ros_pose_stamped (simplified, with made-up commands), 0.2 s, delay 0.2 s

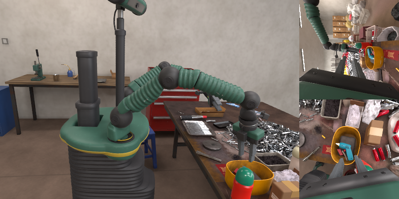R 613 -353 186, 20 11 -97, 47 -88 0, 38. L 582 -70 311, 0 -98 -18, 23 17 -96, 23. Base. Camera 157 -1072 636, 4 96 -28, 100 -3 5
right_pose: {position: {x: 0.6129, y: -0.3529, z: 0.1861}, orientation: {x: -0.964, y: -0.242, z: -0.110, w: 0.028}}
right_gripper: {position: 0.0378}
left_pose: {position: {x: 0.5821, y: -0.0700, z: 0.3113}, orientation: {x: 0.089, y: 0.762, z: -0.637, w: 0.072}}
left_gripper: {position: 0.0232}
base: {forward: 0.0000, left: 0.0000, turn_left: 0.000}

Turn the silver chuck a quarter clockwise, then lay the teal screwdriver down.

right_pose: {position: {x: 0.6243, y: -0.3448, z: 0.1211}, orientation: {x: -0.968, y: -0.248, z: -0.023, w: 0.005}}
left_pose: {position: {x: 0.5826, y: -0.0702, z: 0.3110}, orientation: {x: 0.089, y: 0.762, z: -0.637, w: 0.071}}
base: {forward: 0.0000, left: -0.0001, turn_left: 0.000}
